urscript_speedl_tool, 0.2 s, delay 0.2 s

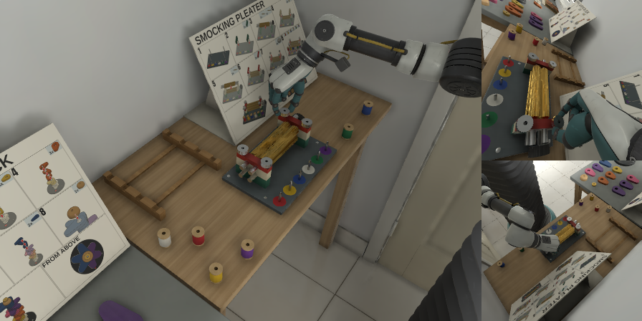R 136 693 872, 0 100 0, -92 0 -39, 12, tips 16 27 124, 15 64 126, 7 45 69, -10 42 62, -22 40 55. Base. Camera 789, 2 71 70, 100 -3 0

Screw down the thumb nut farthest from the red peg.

speedl(in_tool([0.000, 0.000, 0.000, 0.00, 0.00, 0.00]), a=5)
rq_move(213)
set_thumb([-0.051, 0.012, 0.000])
set_index([0.050, -0.009, -0.001])
set_middle([0.000, 0.000, 0.000])
set_ring([0.000, 0.000, 0.000])
set_little([0.000, 0.000, 0.000])
set_base([0.000, 0.000, 0.00])
